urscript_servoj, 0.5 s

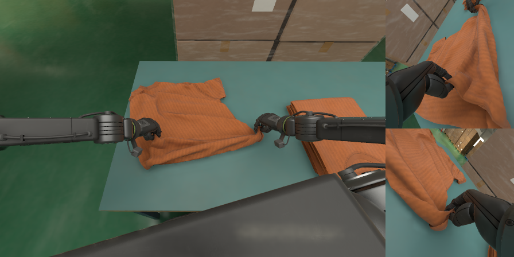R joints 0 93 -46 122 9 -20 73, 380 -359 32, 8 2 -100, 96 25 8, 0, tips 7 44 100, 19 44 105, 2 50 107, -10 40 103, -23 42 92. L joints 89 38 -120 118 40 -35 54, 433 42 67, 0 0 -100, -60 80 0, 0, tips 13 -44 100, 18 -51 106, 2 -44 104, -11 -43 103, -23 -44 92. Torso joints 739. Base. Head -15 58. Camera 120 -19 595, 51 -14 -85, -26 -97 0
servoj([0.0029, 1.6242, -0.7975, 2.1283, 0.1635, -0.3500, 1.2729]) # right
rq_move(255) # right
set_thumb([0.007, 0.044, 0.100]) # right
set_index([0.019, 0.044, 0.105]) # right
set_middle([0.002, 0.050, 0.107]) # right
set_ring([-0.010, 0.040, 0.103]) # right
set_little([-0.023, 0.042, 0.092]) # right
servoj([1.5602, 0.6663, -2.1029, 2.0622, 0.7057, -0.6110, 0.9410]) # left
rq_move(255) # left
set_thumb([0.013, -0.044, 0.100]) # left
set_index([0.018, -0.051, 0.106]) # left
set_middle([0.002, -0.044, 0.104]) # left
set_ring([-0.011, -0.043, 0.103]) # left
set_little([-0.023, -0.044, 0.092]) # left
set_torso([0.739])
set_base([0.000, 0.000, 0.0000])
set_head([-0.2609, 1.0111])

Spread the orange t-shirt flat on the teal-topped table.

servoj([0.0026, 1.6243, -0.7969, 2.1283, 0.1652, -0.3506, 1.2713]) # right
set_thumb([0.017, 0.068, 0.084]) # right
set_index([0.016, 0.026, 0.095]) # right
set_middle([0.004, 0.036, 0.099]) # right
servoj([1.5755, 0.6836, -2.0765, 2.1076, 0.7114, -0.6739, 0.9851]) # left
set_thumb([0.017, -0.065, 0.085]) # left
set_index([0.016, -0.028, 0.096]) # left
set_middle([0.004, -0.038, 0.100]) # left
set_ring([-0.011, -0.042, 0.103]) # left
set_little([-0.023, -0.043, 0.092]) # left
